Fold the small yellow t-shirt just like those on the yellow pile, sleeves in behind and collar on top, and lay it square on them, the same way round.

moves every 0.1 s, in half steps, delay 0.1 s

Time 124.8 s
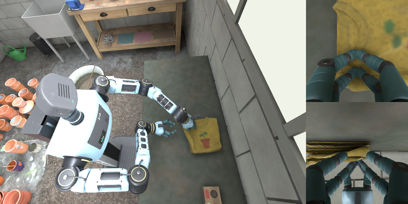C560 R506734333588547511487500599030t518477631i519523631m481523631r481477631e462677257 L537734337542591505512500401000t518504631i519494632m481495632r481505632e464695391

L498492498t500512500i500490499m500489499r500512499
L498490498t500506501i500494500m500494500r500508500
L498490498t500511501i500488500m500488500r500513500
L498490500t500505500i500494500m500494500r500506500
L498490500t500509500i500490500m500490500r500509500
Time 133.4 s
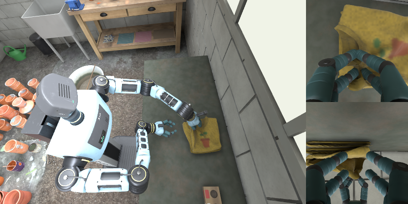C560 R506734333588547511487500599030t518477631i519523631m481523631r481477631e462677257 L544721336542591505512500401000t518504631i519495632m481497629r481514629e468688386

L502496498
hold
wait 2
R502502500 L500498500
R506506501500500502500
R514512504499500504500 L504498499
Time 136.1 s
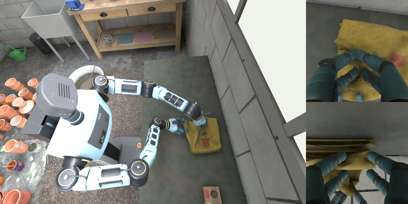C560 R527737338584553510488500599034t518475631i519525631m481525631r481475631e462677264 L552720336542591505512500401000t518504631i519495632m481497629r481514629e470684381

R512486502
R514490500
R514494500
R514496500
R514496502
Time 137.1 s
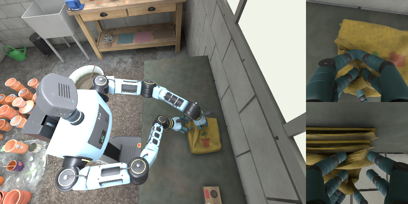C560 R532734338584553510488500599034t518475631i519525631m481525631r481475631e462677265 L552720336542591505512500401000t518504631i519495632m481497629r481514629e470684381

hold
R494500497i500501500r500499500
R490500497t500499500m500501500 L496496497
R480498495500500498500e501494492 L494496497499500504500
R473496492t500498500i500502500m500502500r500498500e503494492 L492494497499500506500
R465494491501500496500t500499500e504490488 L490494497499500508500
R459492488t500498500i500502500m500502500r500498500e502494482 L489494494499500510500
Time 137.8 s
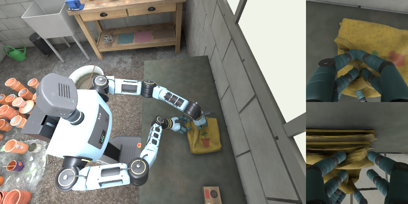C560 R529734338585552511488500599036t518474631i519526631m481526632r481474632e462676264 L551720336540592505512500401000t518504631i519495632m481497629r481514629e471684380

R459490488501500496500 L487492494498500512500
R463488487i500502500r500498500 L485492494498500514500
R473488488501500496500t500499500 L484492496498500514500
R481486489t500499500m500501500 L486492496500500514500
R489482490501500496500 L486492496498500514500
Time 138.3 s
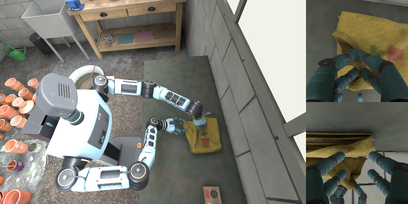C560 R522732335586550511487500599040t518472631i519528631m481528632r481472632e463675260 L549719335531595504512500401000t518504631i519495632m481497629r481514629e471681377

R491478489t500499500i500501500m500502500r500499500 L485492494498500514500
R492474487 L484492496498500514500
R492472487500500498500t500499500i500501500 L484490496498500514500
R494468485 L486492496498500512500
R496466485501500496500t500499500i500501500r500499500 L486492496498500512500
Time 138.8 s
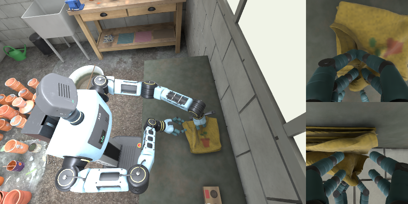C560 R520727333587549511487500599042t518471631i519529631m481529631r481471631e463672256 L546717334521598502512500401000t518504631i519495632m481497629r481514629e472679374

R498468486 L488494496499500510500
R498474488 L490494497499500508500
R499482492 L492496497501500506500
R499486494
hold
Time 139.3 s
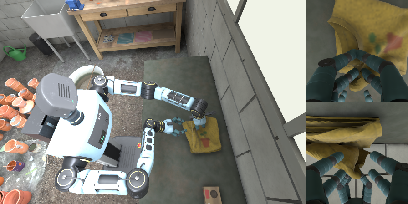C560 R520722330587547511487500599043t518470631i519530631m481529631r481471631e463669253 L544716333514599502512500401000t518504631i519495632m481497629r481514629e473677372

L496498499
hold
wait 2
R502498500
R506500499
R514500500
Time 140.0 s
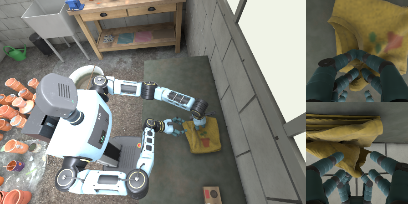C560 R521721330587547511487500599043t518470631i519530631m481529631r481471631e463669253 L544716333514599502512500401000t518504631i519495632m481497629r481514629e473676372

R520500499
R530500500e501498508
R534500501e502496514
R534500501500500498500
R530498500
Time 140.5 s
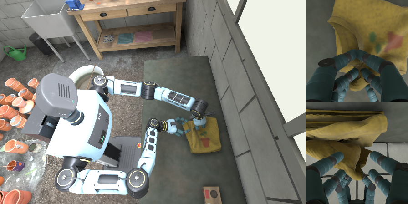C560 R526721331587547511487500599043t518470631i519530631m481529631r481471631e464669254 L544716333514599502512500401000t518504631i519495632m481497629r481514629e473677372

R522498499
R514500500500500500500
hold
hold
hold
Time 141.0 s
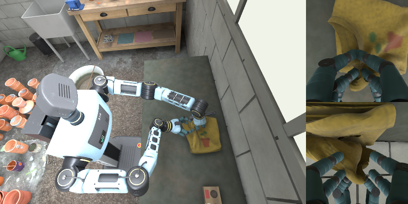C560 R531722331588547511488500599043t518470631i519530631m481529631r481470631e464669255 L544716333514599502512500401000t518504631i519495632m481497629r481514629e473677372

Rt500501500i500499500m500498499r500502499
Rt500504499i500493499m500492498r500508498
Rt500505500i500496500m500496500r500504500
Rt500508498i500488497m500488497r500512497
Rt500502501i500499501m500500501r500500501
Rt500507498i500488497m500489497r500512497
Rt500498501i500502501m500503501r500498501
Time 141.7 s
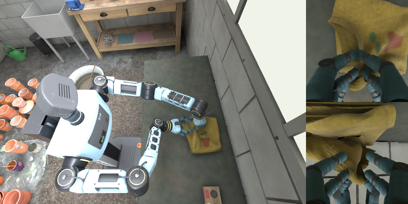C560 R531722331588547511488500599029t518477630i519522630m481521630r481478630e464669255 L544716333514599502512500401000t518504631i519495632m481497629r481514629e473677372

Rt500502500i500496500m500496500r500504500
Rt500499501i500503501m500503501r500497501
Rt500504499i500495499m500495499r500506499
Rt500502501i500501501m500501501r500499501
Rt500505499i500492498m500492498r500508498
Rt500502501i500500501m500500501r500500501
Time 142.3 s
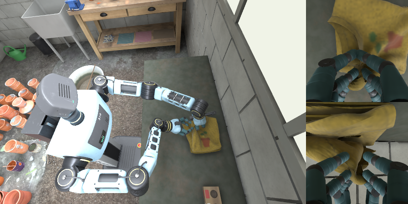C560 R531722331588547511488500599021t518480631i519518630m481518630r481482630e464669255 L544716333514599502512500401000t518504631i519495632m481497629r481514629e473677372

Rt500505499i500492498m500492498r500509498
Rt500503501i500500501m500500501r500501501
Rt500506498i500491497m500491497r500509497
Rt500501501i500502502m500502502r500499501
Rt500505498i500492498m500492498r500509497
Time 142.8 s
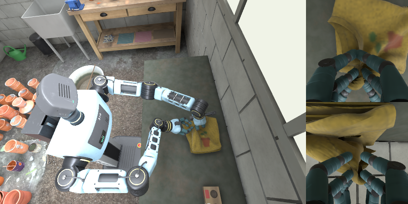C560 R531722331588547511488500599008t518487630i519511629m481511629r481488630e464669255 L544716333514599502512500401000t518504631i519495632m481497629r481514629e473677372

Rt500498501i500504502m500504502r500497501
Rt500503499i500495499m500496499r500505499
Rt500501502i500500502m500500502r500501502
Rt500503499i500494498m500494498r500507498
Rt500513494i500481490m500480490r500521490
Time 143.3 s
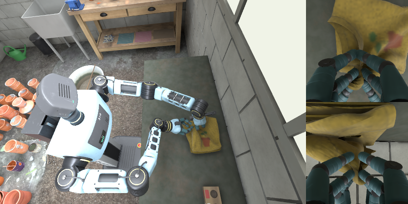C560 R531722331588547511488500599004t518489631i519509630m481510630r481489631e464669255 L544716333514599502512500401000t518504631i519495632m481497629r481514629e473677372

Rt500503499i500495499m500495499r500506498
R498498500t500508497i500489495m500487494r500516493
Rt500499503i500502504m500504502r500498501 L496498499
Rt500501502i500501503
Ri500500502
Rt500505500i500496501
Rt500506500i500495500
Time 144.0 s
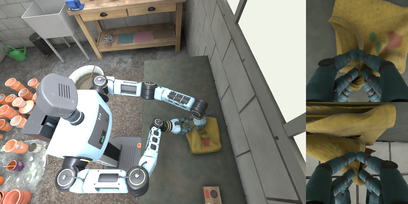C560 R531722331588547511488500599000t518492631i519506631m481511631r481488631e464669255 L544716333514599502512500401000t518504631i519495632m481497629r481514630e473677372

Ri500494500m500501500
Rt500507499
Rt500513493i500480489m500483493r500517493
Rt500523485i500465475m500468481r500532481
Rt500531477i500456461m500460469r500541469
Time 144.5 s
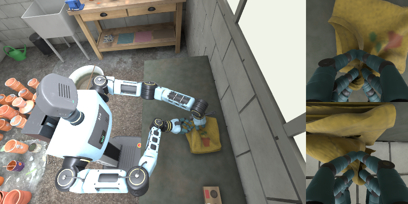C560 R531722331588547511488500599000t518495632i519505633m481508630r481490631e464669255 L544716333514599502512500401000t518504631i519495632m481497629r481514630e473677372

hold
Rt500529479m500463470
hold
Li500541464
Lt500479487i500533475m500528480r500469482
Lt500494496i500513492m500509495r500483495
Lt500505500i500497498m500494501r500495501
Lt500506500i500494499m500492501r500497501
Li500495500m500494501r500498501
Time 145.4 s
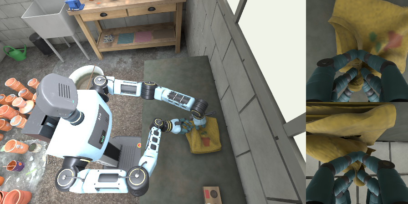C560 R531722331588547511488500599000t518496631i519505633m481507630r481490631e464669255 L544716333514599502512500401000t518508631i519493631m481491631r481512631e473677372

Lm500496500r500498500
hold
Lt500503500i500497500m500497500r500502500
Li500497500m500499500
L498498502
hold
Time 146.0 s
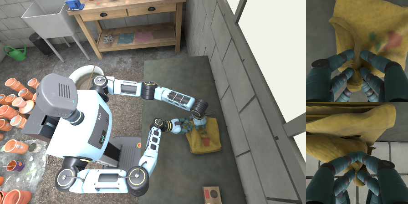C560 R531722331588547511488500599000t518496631i519505633m481507630r481490631e464669255 L544716333514599502512500401009t518513631i519487631m481486631r481513631e473677372

Lt500503500i500497500m500498500r500503500
hold
L496496499
hold
Lt500503500i500497500m500497500r500503500
Li500497500
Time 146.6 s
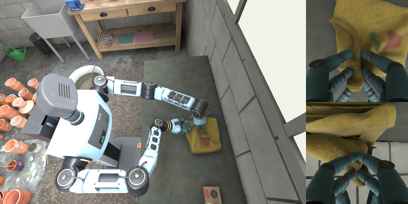C560 R531722331588547511488500599000t518496631i519505633m481507630r481490631e464669255 L544716333514599502512500401015t518516631i519485631m481484631r481515631e473676372

L498498500
hold
Lt500503500i500497500m500497500r500504500
Li500497500
hold
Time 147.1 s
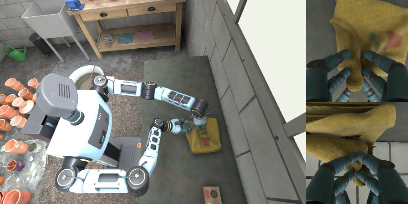C560 R531722331588547511488500599000t518496631i519505633m481507630r481490631e464669255 L545716333514599502512500401024t518520631i519480631m481480631r481520632e473676372

hold
L496498501t500501500i500498500m500498500
L496494501
L498490502500500498500t500503500i500497500m500496500r500503500
L498482502501500496500i500497500
L496474503501500494500t500505500i500495500m500495500r500506500
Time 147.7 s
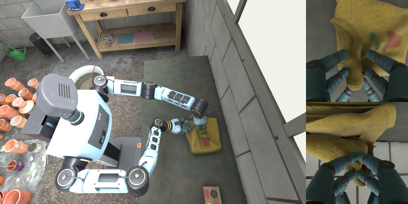C560 R531722331588547511488500599000t518496631i519505633m481507630r481490631e464669255 L545715334515599502512500401030t518523631i519477631m481477631r481523632e473676372

L495468505501500494500t500504500i500495500m500496500
L495468509501500492500t500505500i500495500m500495500r500505500
L494468511501500492500t500505500i500495500m500495500r500505500
L492472515501500490500t500505500i500495500m500495500r500505500e500498528
L489474519502500488500t500504500i500495500m500495500r500505500
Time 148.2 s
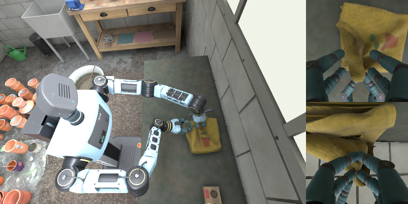C560 R531722331588547511487500599000t518496631i519505633m481507630r481490631e464669255 L544708336521598503512500401044t518530631i519470631m481470631r481530632e473676377

L484478526502500488500t500505500i500495500m500495500r500505500
L477480533502500488500i500495500m500495500r500505500
L473482539502500488500t500505500i500495500m500495500r500505500
L472484541502500488500
L473488539502500488500i500497500m500497500r500503500
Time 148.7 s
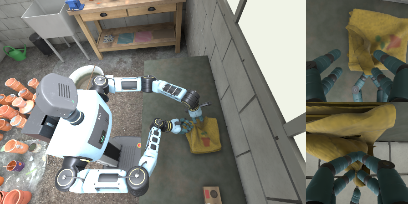C560 R531722331588547511487500599000t518496631i519505633m481507630r481490631e464669255 L540704343530595504512500401057t518537631i519464631m481464631r481536632e471680388

L478492531
L485494522501500494500
L490496511
hold
hold
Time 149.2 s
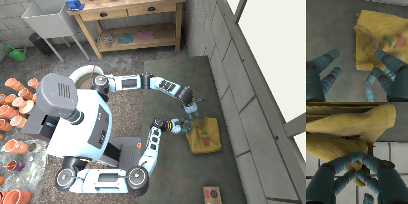C560 R531722331588547511488500599000t518496631i519505633m481507630r481490631e464669255 L538703347534594504512500401059t518537631i519462631m481462631r481538632e469682394

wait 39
R498496498
R497494496502502500500
R497488492506504503500
R497484490510506503500
R498478488513506506500
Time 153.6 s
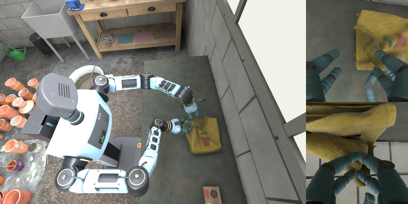C560 R531721330587548511489498599000t518496631i519505633m481507630r481490631e463669254 L538703347534594504512500401059t518537631i519462631m481462631r481538632e469682394

R498474484515508506500
R499468478519510507500 L496500497500500498500
R498464473521514509500 Li500501500m500501500r500500499
R498460467525516509500 L495502495
R499458464529518512500 L495502495500500498500t500499500m500502500r500498500
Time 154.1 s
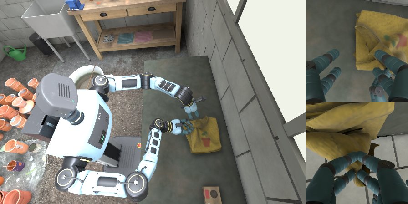C560 R531715326585551511497485599000t518496631i519505633m481507630r481490630e463667248 L537703347535594504512500401059t518537631i519463631m481463631r481538631e469682394

R499458460531518512500 L495504493m500501500r500499500
R502462458531518512500 L495504493500500498500i500502500m500501500r500498500
R502466456530520514500 L495504491500500498500i500501500r500499500
R502468454530524514500e491490464 L495504491t500499500i500501500m500502500r500498500
R502470452532526516500 L495506491500500498500m500500499r500500501
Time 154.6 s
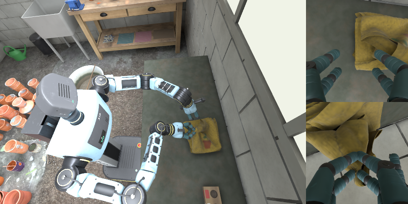C560 R531707317582557511513464592000t518496631i519505633m481507630r481490630e461666239 L537704346536593504512500401057t518537631i519464631m481464631r481536631e468683394

R503470450530528516500 L495508491i500502500m500501500r500498500
R503472448532528518500 L495512491501500496500i500501500r500501500
R503474446530528518500 L495516491t500499500i500501500m500502500r500498500
R505478444530526518500 L493526489501500496500m500501500r500500499
R505480444530526516500 L494536487501500496500i500502500m500502500r500498500
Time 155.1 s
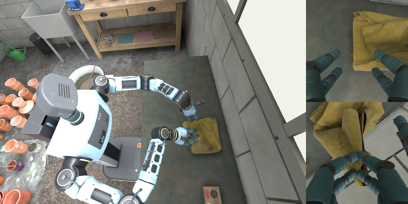C560 R532701306576565509536447577000t518496631i519505633m481507630r481490630e458665231 L536707344538592505512500401055t518536631i519465631m481465631r481535631e468685394

R504486444530528516500 L494546485501500496500i500501500m500499500r500500499
R502490444530528516500 L494552485501500496500t500499500i500502500m500502500r500498500
R501494448528528514500 L494556483501500496500i500500499m500499500r500501500e492520499
R500496454525526511500 L494556485m500499500
R497498459521524509500 L494550487m500499500r500501500
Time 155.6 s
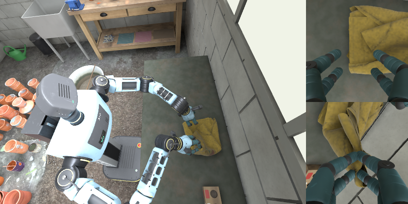C560 R533699294569571510556438554000t518496631i519505633m481507630r481491630e454667224 L536717341540591505512500401053t518535631i519466631m481466631r481534631e466690394

R497500465517520508500 L493544489498500498500m500501500
R496502471515516506500 L495536489m500501500
R497500477511512506500 L495530491r500499500
R498500484508510503500 L497520494500500498500
R497500490 L496512497
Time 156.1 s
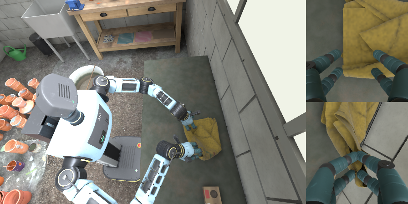C560 R533699288567574510566435538000t518496631i519505633m481507630r481491630e452668220 L535726338541591505512500401053t518535631i519466631m481466631r481535631e464694393

R497500496502504500500
L498502500
R498498500
hold
hold
hold
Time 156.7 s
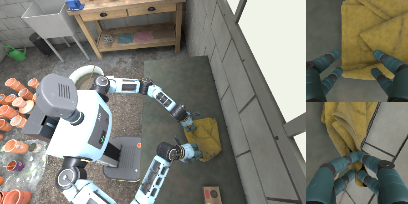C560 R533699287567574509567435536000t518496631i519505633m481507630r481491630e452668220 L535727338542591505512500401053t518535631i519466631m481466631r481534631e464694393

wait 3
L498500500t500499500i500502500m500502500r500498500
L498502500
L498508500t500495499i500507499m500507499r500493499
L498514498t500499500i500501500m500501500r500499500
L498520498t500496499i500506499m500506499r500494499
L499524496t500499500i500500501m500501500r500499500
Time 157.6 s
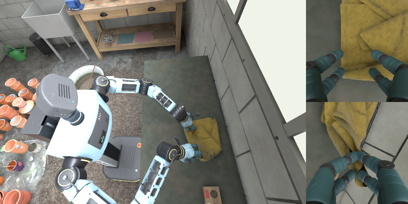C560 R533699287567574509567435536000t518496631i519505633m481507630r481491630e452668220 L535730338542591505512500401046t518532631i519469630m481470631r481530631e464695392

L501526496t500499500m500499500r500501500
L501526496i500500501m500500501r500501501
L500524498i500500501m500499501r500501501
L498520498
L498514498m500499500
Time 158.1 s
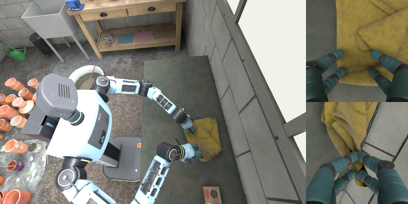C560 R533699287567574509567435536000t518496631i519505633m481507630r481491630e452668220 L536735337542591505512500401045t518531631i519470631m481470631r481529631e463697391

L498508500r500501500
L500508500
hold
Lr500503501
hold
Lr500504501
Li500501500r500502501
L498504502t500496500i500508498m500507499r500494500
Li500504500m500504500r500498501
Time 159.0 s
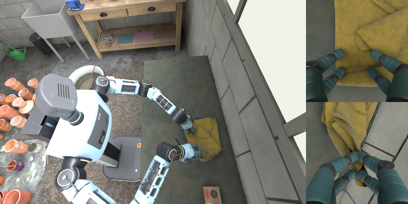C560 R532699287567574509567435536000t518496631i519505633m481507630r481491630e452668220 L536736337542591505512499401044t518531631i519470632m481469631r481528630e463697391

Lt500499500i500504499m500503500r500498500
L498504502t500491499i500514497m500515497r500485497
Lt501500500i500501500m500501500r500499500
Lt500494499i500509498m500510498r500490498
Lt500500501i500495501m500498501r500501501
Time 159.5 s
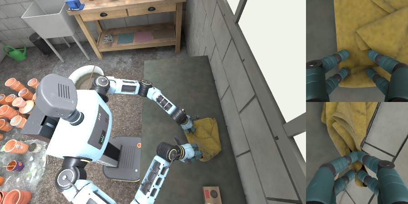C560 R533699287567574509567435536000t518496631i519505633m481507630r481491630e452668220 L536736336542591505512499401028t519524630i519481630m481478630r481524630e463697391

Lt500497501i500498501m500500501r500499501
Lt500497499i500505499m500505499r500494499
Lt500497500i500501501m500502501r500497501
Lt500496499i500504499m500504499r500495499
Lt500491498i500512496m500513496r500485496
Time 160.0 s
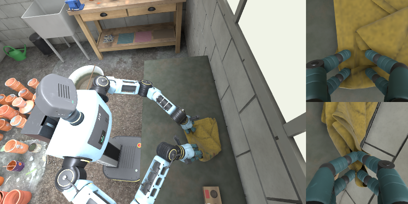C560 R533699286567574509567435536000t518496631i519505633m481507630r481491630e452668220 L536736336542591504512499401022t519520630i519482630m481480631r481523631e463697391

L499504504t500499500i500502500m500503500r500497500
Lt500495498i500510497m500510497r500489497
Lt500502501i500497502m500497502r500502501
Lt500496500i500505499m500505499r500493499
Lt500501502i500495503m500497502r500500502
Lr500499502
Lt500498499i500503499m500504499r500496499
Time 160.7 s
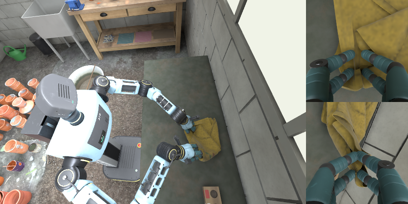C560 R533699287567574509567435536000t518496631i519505633m481507630r481491630e452668220 L536736336542591505512499401012t519515631i519487630m481486630r481517630e463697391

Lt500491497i500514495m500514495r500487496
Lt500499500i500502500m500501500r500498500
Lt500495498i500507497m500507497r500490497
Lt500504502i500491503m500494503r500500502
Lt500501502i500495503m500497503r500499502
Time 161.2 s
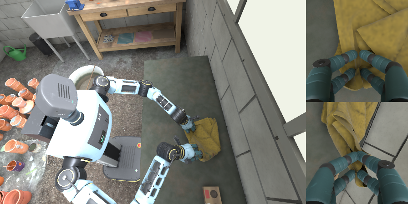C560 R533699287567574509567435536000t518496631i519505633m481507630r481491630e452668220 L536736336542591505512499401001t519510629i519494628m481491629r481513629e463697391

Lt500501501i500501501m500502500r500498500
Lt500500501i500498501m500499501r500499501
Lt500495498i500507497m500507497r500493497
Lt500498501i500499501m500501501r500497501
Lt500497499i500506498m500506498r500494498
Lt500502501i500497502m500499501r500501501
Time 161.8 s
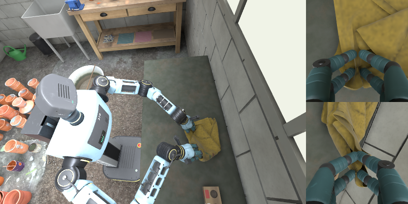C560 R533699287567574509567435536000t518496631i519505633m481507630r481491630e452668220 L536736336542591505512499401000t519509630i519493630m481490631r481512630e463697391

Lt500495498i500508497m500509496r500491497
Lt500497501i500501502m500504501r500501501
Li500502502
Lt500497501i500502502m500498501
Lt500495500i500505500
Lt500494499i500506499
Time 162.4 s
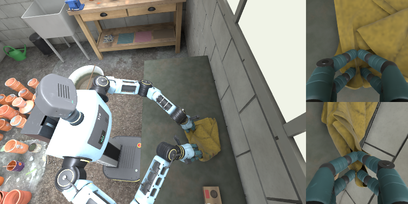C560 R532699287567574509567435536000t518496631i519505633m481507630r481491630e452668220 L536735337542591505512500401000t519507632i519494632m481491631r481514631e463697391

Lt500493499
Lt500489494i500518491m500516493r500486494
Lt500479487i500532478m500531482r500471484
Lt500471478i500543462m500541468r500460470
Lt500471479i500543462r500460470
hold
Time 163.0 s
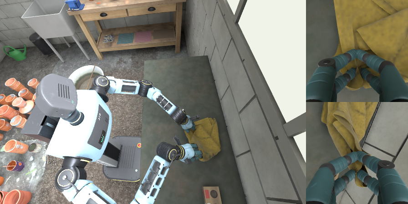C560 R533699287567574509567435536000t518496631i519505633m481507630r481491630e452668220 L536736337542591505512500401000t519503630i519495632m481494630r481512630e463697391

Lr500460471
hold
L498502502
R498498500502502502500 L498500502
R498498498e500494500 L498494502
R499496496504504503500e498494498 L498490502
R497494492506506501500e497496496 L496482501502502500500
R497494490506508503500e497500496 L494476501
R496492487508508503500e497496494 L494468501
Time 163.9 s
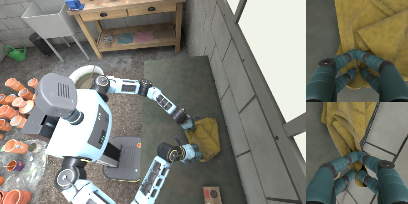C560 R533699285566575509569435532000t518496631i519505633m481507630r481491630e451668219 L535733337542591505511500401000t519503630i519495632m481494630r481511630e463696391

R496490485508510503500e497498496 L492464501502502498500e510488503
R496488485510512503500 L492460503
R494484485511514506500 L490454503504504501500
R492484483511514508500 L488448502504506501500
R490480483511514508500 L486444502504508501500
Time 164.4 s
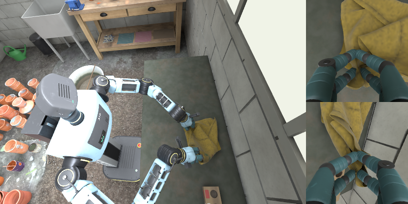C560 R532696282564577509574436521000t518496631i519505633m481507630r481491630e450667218 L534725337542591506509502400000t519503630i519495632m481494630r481511630e465693393

R488476484509514507500 L483440504504508499500
R486474484509516507500 L481438508504508499500
R484472486509516507500 L477438509504508499500
R482472483509516507500 L476436511504510499500
R480470485509514509500 L474438511506510501500
